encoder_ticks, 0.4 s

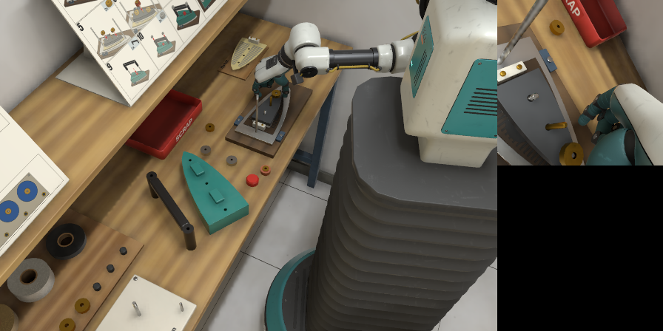R joints -20 28 112 12 -62 8, 327 -375 61, -13 -17 -98, 99 3 -13, 39, tips 18 8 124, 15 82 125, 6 43 74, -10 40 66, -21 39 60. Torso joints 457. Base. Camera 277 642 1035, 7 -61 -79, -99 -12 1
1822,2364,3320,2189,1343,2140,39,18,8,124,15,82,125,6,43,74,-10,40,66,-21,39,60,457,0,0,2048

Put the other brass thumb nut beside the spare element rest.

1772,2292,3338,2000,1443,2136,37,15,10,124,16,82,125,6,43,75,-10,40,66,-21,40,60,457,0,0,2048
